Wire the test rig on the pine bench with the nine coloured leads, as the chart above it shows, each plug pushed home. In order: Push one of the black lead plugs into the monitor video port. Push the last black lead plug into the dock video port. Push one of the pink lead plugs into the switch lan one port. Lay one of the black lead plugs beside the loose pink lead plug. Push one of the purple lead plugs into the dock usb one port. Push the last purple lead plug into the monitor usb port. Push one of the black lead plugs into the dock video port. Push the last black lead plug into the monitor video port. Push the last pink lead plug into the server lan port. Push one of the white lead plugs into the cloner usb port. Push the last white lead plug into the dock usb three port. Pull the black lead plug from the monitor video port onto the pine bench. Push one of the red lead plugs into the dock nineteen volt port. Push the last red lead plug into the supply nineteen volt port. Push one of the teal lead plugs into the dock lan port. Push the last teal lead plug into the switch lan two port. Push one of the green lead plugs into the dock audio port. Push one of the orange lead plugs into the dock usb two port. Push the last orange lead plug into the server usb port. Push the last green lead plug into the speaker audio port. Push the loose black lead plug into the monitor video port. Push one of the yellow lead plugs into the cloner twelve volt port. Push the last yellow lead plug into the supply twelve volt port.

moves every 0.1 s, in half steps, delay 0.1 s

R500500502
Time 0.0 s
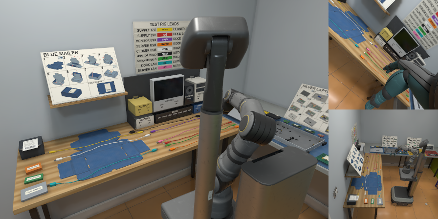C523 R562630493500600500455500589081t513490603i518589604m503590605e571579394

R500496502
R500482502e500484500
R498464502e500466500
R498448502e500450500
R500440502e500446500
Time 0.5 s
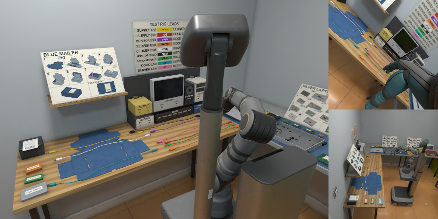C523 R562626493500600500455500589081t513490603i518589604m503590605e571575394

R500440502e500446500
R500444502e500448500
R498448502e500450500
R498450502e500450500
